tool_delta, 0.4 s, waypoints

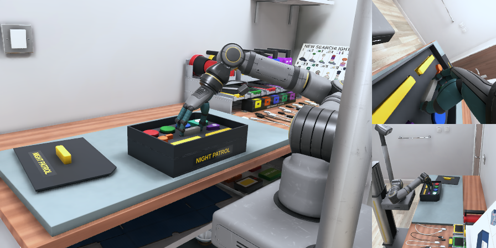R 24 270 856, -12 98 13, -76 -1 -65, 48, tips 13 9 105, 19 77 105, 3 62 105. Base. Camera 360, 1 29 96, 100 -4 0

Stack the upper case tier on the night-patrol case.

R501500501500500501506t500497500i500503500m500503500 B500500500
